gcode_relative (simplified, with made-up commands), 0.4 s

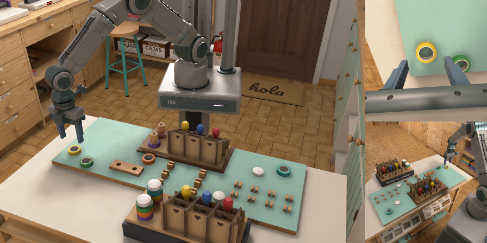R 514 -356 885, 0 0 -100, 24 97 0, 63. Base. Camera 1424 162 1592, -83 -12 -55, -14 99 0

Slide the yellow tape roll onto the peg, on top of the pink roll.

G91 G1 X0.1 Y-0.3 Z-34.6 A0.1 B0.0 C0.5 S62.9
